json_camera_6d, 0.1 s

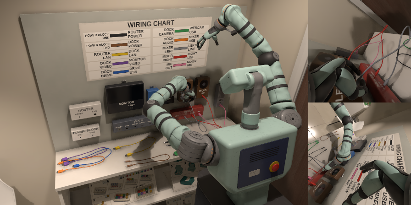R 290 -306 1218, 12 50 86, -98 19 2, 81, tips 13 -10 103, 18 89 104, 3 90 105. L 215 -3 1440, -12 68 72, -94 17 -31, 6, tips 15 -26 91, 15 -53 91, 5 -36 62. Base. Camera 921, 1 -88 -48
{"right": {"position": [0.290, -0.306, 1.218], "rotation": [0.154, 0.847, -0.508, -0.981, 0.191, 0.022], "gripper": 0.081, "thumb": [0.013, -0.010, 0.103], "index": [0.018, 0.089, 0.104], "middle": [0.003, 0.090, 0.105]}, "left": {"position": [0.215, -0.003, 1.440], "rotation": [0.332, 0.715, -0.616, -0.936, 0.166, -0.311], "gripper": 0.006, "thumb": [0.015, -0.026, 0.091], "index": [0.015, -0.053, 0.091], "middle": [0.005, -0.036, 0.062]}, "base": [0.000, 0.000, 0.000]}

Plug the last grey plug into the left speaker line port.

{"right": {"position": [0.290, -0.306, 1.218], "rotation": [0.154, 0.847, -0.508, -0.981, 0.191, 0.022], "gripper": 0.081, "thumb": [0.013, -0.010, 0.103], "index": [0.018, 0.089, 0.104], "middle": [0.003, 0.090, 0.105]}, "left": {"position": [0.216, -0.002, 1.440], "rotation": [0.324, 0.715, -0.619, -0.939, 0.162, -0.304], "gripper": 0.006, "thumb": [0.015, -0.025, 0.091], "index": [0.015, -0.053, 0.092], "middle": [0.005, -0.036, 0.061]}, "base": [0.000, 0.000, 0.000]}
